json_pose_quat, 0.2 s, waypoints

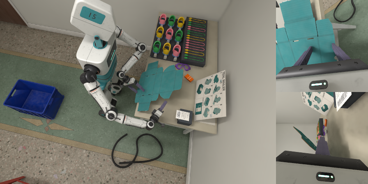R 634 -172 924, 35 91 -20, -20 -13 -97, 0. L 389 -63 801, 72 -13 -68, -69 -1 -73, 88. Base. Camera 491 -687 2159, -8 41 -91, 97 24 2
{"right": {"position": [0.634, -0.172, 0.924], "rotation": [0.629, -0.749, 0.194, -0.072], "gripper": 0.000}, "left": {"position": [0.389, -0.063, 0.801], "rotation": [0.236, -0.631, 0.664, -0.323], "gripper": 0.088}, "base": [0.000, 0.000, 0.000]}

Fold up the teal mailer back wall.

{"right": {"position": [0.633, -0.133, 0.924], "rotation": [0.643, -0.740, 0.188, -0.057]}, "left": {"position": [0.390, -0.062, 0.801], "rotation": [0.238, -0.631, 0.663, -0.324]}}
